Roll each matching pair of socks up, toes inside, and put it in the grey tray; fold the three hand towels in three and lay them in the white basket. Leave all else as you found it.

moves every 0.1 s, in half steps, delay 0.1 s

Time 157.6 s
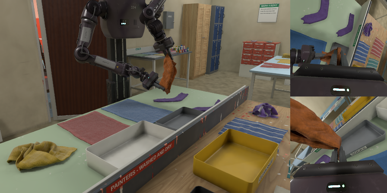C518 R526598571581535453442560446004e397551599 L534557581544588515585464460009e533451621

R502498501528512481500 L504510515496502505500
R500498503528514481500 L503510517495500504500
R499498502530514482500 L501508516495500504500
R499498504530512482500 L500510517496502502500
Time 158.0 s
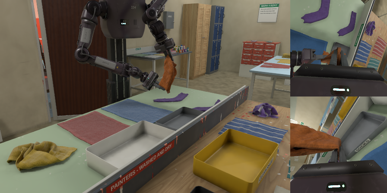C518 R526598571581535452447578467004e397552603 L535560584541590512585466461009e538450624

R500498503528512481500 L501512516496502502500e524510505
R499500502528512481500 L501514516495502504500
R499500502528512481500 L504516515495502504500
R499498502528512481500 L502516514496502502500
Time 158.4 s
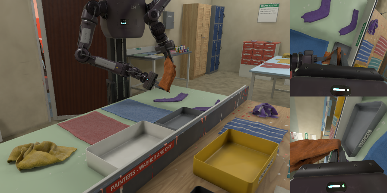C518 R526598571581534453457590491004e397553607 L536563587539592508586467460009e543451625

R499498502530514482500 L499516514496502502500
R500498503530512482500 L499514514495502504500
R500496503528512481500 L501514513495502504500
R499498502528512481500 L499516512496502502500
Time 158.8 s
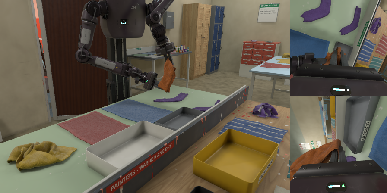C518 R526598571582533453471594516004e397555611 L536566589537593504586468460009e547453627

R499500502528512481500 L500516510496502502500
R499498502530512482500 L499514509495502504500
R500498503530512482500 L499514509496502505500
R499498502528512481500 L499514509496502505500
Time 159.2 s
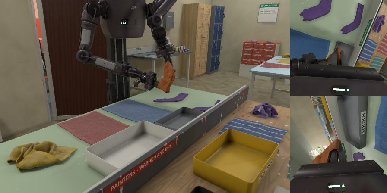C518 R526598571582533452487591539004e397556616 L536570591535594501586469460009e550454628

R499500502528512481500 L499516509495502504500e516518505
R500498503530512482500 L497516508e519522504
R499498502530512482500 L497514508496500502500e521524505
R497498500530512480500 L497516508495502504500e523524506
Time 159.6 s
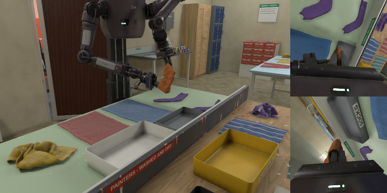C518 R526598571582532452503580559004e397557620 L536574592532595498587470460009e553457629

R499498502530512480500 L497518508495502504500e521522508
R499498502528512481500 L497518508495502504500e520526507
R499498502528512481500 L498516506495502504500e520528507
R500498503530510482500 L496516505496502502500e518528506
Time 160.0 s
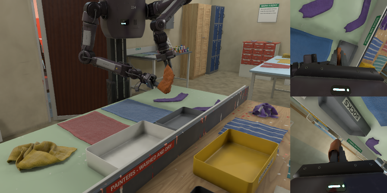C518 R526598571582530452521563575004e398557625 L535578593529595494587471460009e558462631

R499498502530510482500 L496518505496502502500e515526506
R499498502531512481500 L495518504495502504500e516522509
R499498502530512480500 L495516504495502504500e516524509
R499498502528512481500 L496516502495502504500e514526508
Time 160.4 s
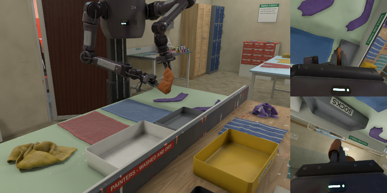C518 R526598571582530452535540585004e400558629 L535582594527596491587472460009e562468633

R498498503528510481500 L496516502496502502500e514526508
R497498500528510481500 L494516501496502502500
R497498500531510481500 L494516501495500504500
R499498502531510481500 L496514499495502504500
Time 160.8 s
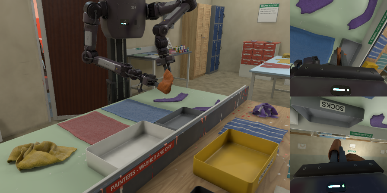C518 R526598571583529452546515588004e401558634 L534586594524596487587473459009e565473634

R499498502528512481500 L494512498495502504500e510520507
R499500502530512482500 L495506496495502504500e515522513
R499498502530510482500 L497502498e515518516
R499496502527508483500 L498498496496502502500
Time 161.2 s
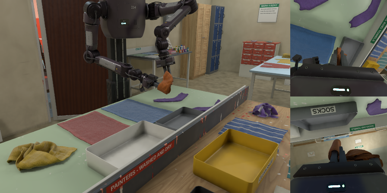C518 R526598571583529451554487583004e403558638 L534588593521596484587474459009e568476637

R499498502523508485500 L498498496496502502500
R497500500517506487500
R497498500511504491500 L496498499499500502500
R497498500
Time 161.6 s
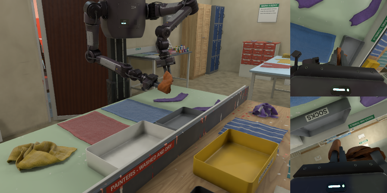C518 R526598571583528452555469577004e405558641 L533588592520596482587474459009e569478638

hold
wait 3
R496498499
L497498500
hold
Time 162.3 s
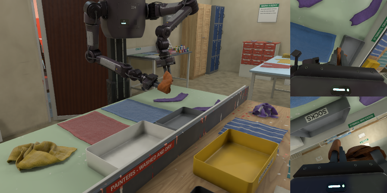C518 R526598570583528451556467576004e405558642 L533588592519596481588475459009e569478639

hold
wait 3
R499498502505502496500 L499500502499500502500
R499498502512504494500 L498502499496502505500
R499498502518506488500 L500504497493502507500
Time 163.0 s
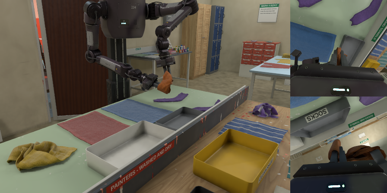C518 R526598570583527451556466576004e405558642 L533588592519596481588475459009e570478639

R499498502523508485500 L502504497490502510500
R498498503526508484500 L502504497491502513500
R498498503529508484500 L501502496491502513500e527518542
R497498500530510482500 L499504494491502513500
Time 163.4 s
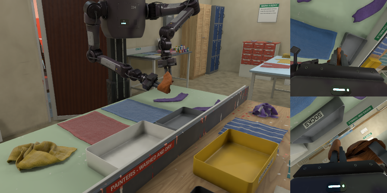C518 R526597571583527452555448565004e407557645 L534589591511596475589479459009e574479645

R497498500528510481500 L501504496491504513500e526524546
R497498500527510483500 L501504496488504513500
R499500502527508483500 L501504496488502513500
R497500500530510482500 L498504496491502513500
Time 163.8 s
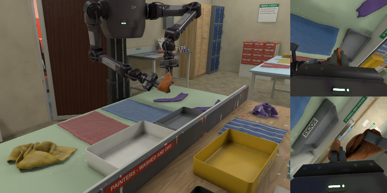C518 R526597571583527452551428548004e410556649 L534591589501595467590485459009e580484655

R497498500530510482500 L498504496491502513500
R497498500527510483500 L498506496489502515500e512522541
R497498500527508483500e504502498 L499504494488502513500
R497498500530508482500e497502490 L501504496489502512500
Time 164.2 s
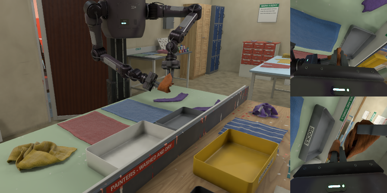C518 R526597571583527451543414527004e413556652 L535592588491591460590491458009e582487664

R496498499530510482500 L498504496489502512500
R496500499527510483500e504500498 L496504495489502512500
R497500500527510483500e496504492 L497504493487502511500
R497498500527510483500 L494506491487500511500
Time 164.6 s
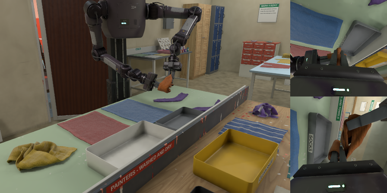C518 R526597571583526452532405504004e413556652 L535593586482586453590495457009e584489670

R497496500527510483500e504500498 L495504489487500511500
R497498500527508483500e497502493 L495502489487500511500
R497500500523506485500 L495504489489500509500
R497500500517506490500 L493502493493500507500
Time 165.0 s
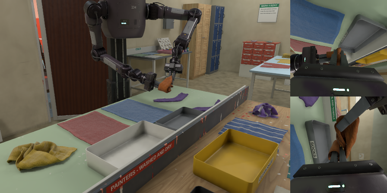C518 R526597571583526451519404481004e413556651 L535594584475580445590499457009e584493673

R496498502512504494500 L496500495495500504500
hold
hold
hold
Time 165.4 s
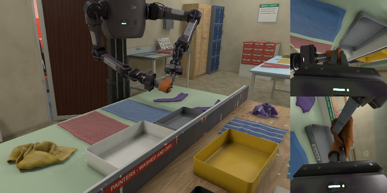C518 R526597571583526451513405472004e414556653 L534595583473577442590500457009e584494674

hold
hold
hold
hold
R497498500
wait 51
R497498500505502496500e499502492 L499500504500500500540
R497498500510504493500e495502489 L500502510500500500540
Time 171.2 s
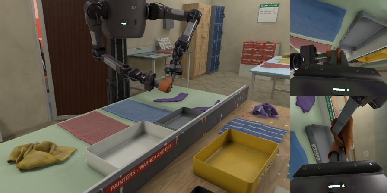C518 R526597571583526451513405472004e414556652 L534595583473577442590500457009e584494674

R497500500517506490500e495502489 L504496515500500500540e502504521
R497498500522506486500 L508488520500500500540e504502532
R497498500526508484500 L508478523500500500540e503500540
R496498502527508483500e506500502 L508470520500500500540
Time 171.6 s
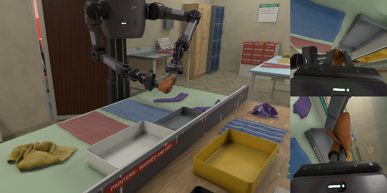C518 R526597570583526451504409458004e413556651 L536594586473577442590500457039e584494678

R498498503527508483500e497500493 L508472520500500500528
R497498500527508483500 L504474515
R498498499527508483500e502500497 L502482514499496504500
R497500500527508483500e497502493 L505486514498492506500
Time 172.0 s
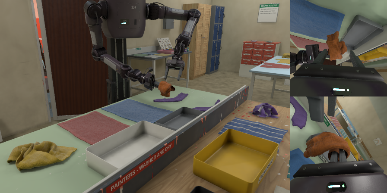C518 R526597571584525452489421440004e413556652 L538588590473576442591500458075e585492686

R497498500527508483500 L504488515498490506500
R499496502527508483500e503502500 L502488514500490507500
R496498502526510484500e497502493 L503488512500490507500
R496500499526510484500 L503488512498490506500
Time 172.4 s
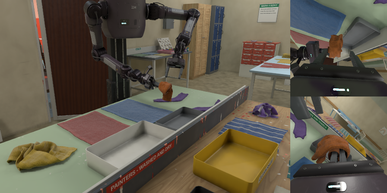C518 R526597571584525452476437426004e413556652 L539586593473574439593505465075e585492692

R497498500527508483500e502500497 L503490512498490506500
R497498500527508483500e497504493 L502492511500490507500
R497498500527508483500 L500494510500490507500
R497498500527508483500e506500499 L501494508500490507500
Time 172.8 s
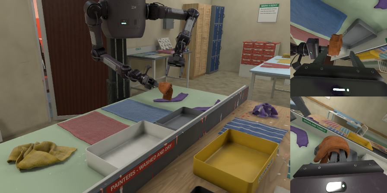C518 R526597570584525451464457417004e413556651 L541584595474572436595510472075e584491697

R497498500527508483500 L504494508498490506500
R497498500526508484500e503500500 L503494507498492506500
R497498500525508486500 L500494507500492507500
R496498499522508486500e501500496 L499496504498492506500
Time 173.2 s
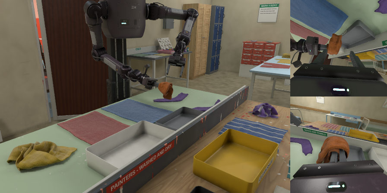C518 R526597570584524451455480413004e414556652 L542583597475571434597515479075e584491700

R497500500517506490500 L499498502498494503500
R497500500510502493500 L498498503500496503500
hold
L497498500
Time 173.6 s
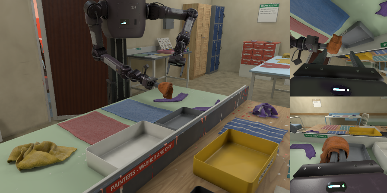C518 R526597570584524451451493413004e414556652 L542583597475570433597518483075e583491702

hold
hold
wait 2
L498496496502496501535
L498494489508490503500
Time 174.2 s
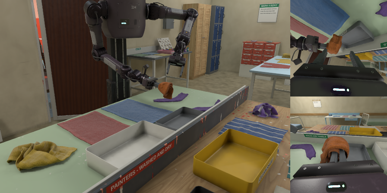C518 R526597570584524451451493413004e414556652 L542583597475570433597518483075e583491702

L500494480513484507500
L500492473514480508500
L499492470517476510500
L498492472519474511500
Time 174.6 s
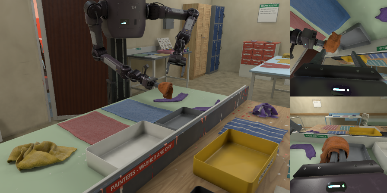C518 R526597570584524451451493413004e414556652 L542582592480575437597524498093e584491697

L497496473519474511500
L497496473517474510500
L493496475520474510500
L494498478520474510500
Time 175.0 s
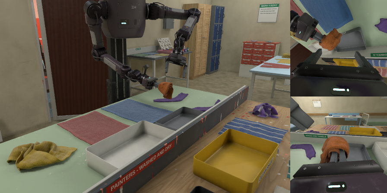C518 R526597570584524451451493413004e414556652 L542581586485582444593531521110e585491686

L492498477519474511500e498494444
L491498479519474511500e495492442
L488500482519474511500
L487500483519476511500
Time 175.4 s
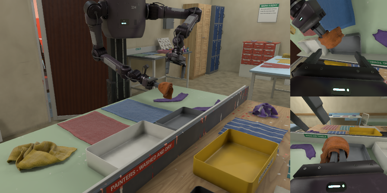C518 R526597570584524451451493413004e414556652 L541581581488588454583534543110e585490674

L486502485519476511500
L485504487521478512500
L482508487522478514500
L482512487522478514500
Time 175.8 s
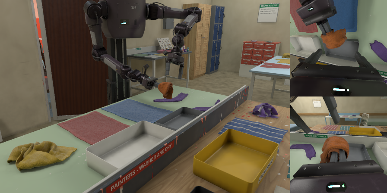C518 R526597570584524451451493413004e414556652 L539582578486593466571533562110e582490664

L482516487522478514500
L483518490522480511500
L483520490522480511500
L481524489519482511500e475532462
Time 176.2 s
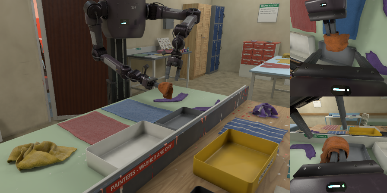C518 R526597570584524451451493413004e414556652 L535586575481596480556527578110e578493653

L481536489510490507500e477544474
L483548490503496502500e479548485
L484554488e477552488
L484554491e474558491
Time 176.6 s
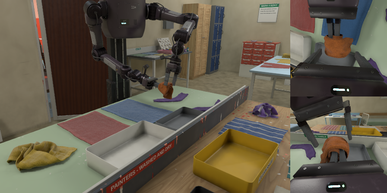C518 R526597570584524451451493413004e414556652 L532595572478596486549524584110e573501647

L486542495e479546495
L490528497e485528494
L494512498
hold
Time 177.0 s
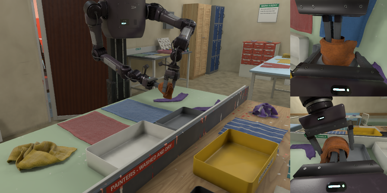C518 R526597570584524451451493413004e414556652 L530604570478596486549524584110e569511646

hold
L499498502
hold
L499498502500500500495
L497498500
Le494510498
hold
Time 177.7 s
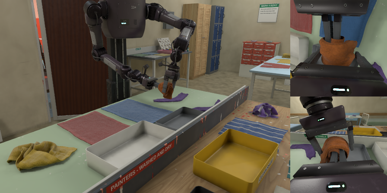C518 R526597570584524451451493413004e414556652 L530604570478596485549524584110e569511646

L497498500
L497498500500500500495
hold
L499498502500500500495
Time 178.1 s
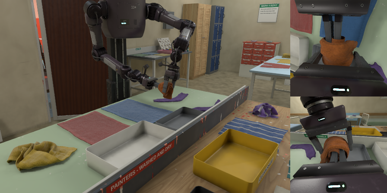C518 R526597570584524451451493413004e414556652 L530604570478596485549524584100e568512646

hold
L499498502498500499495
hold
L496500502500500500495
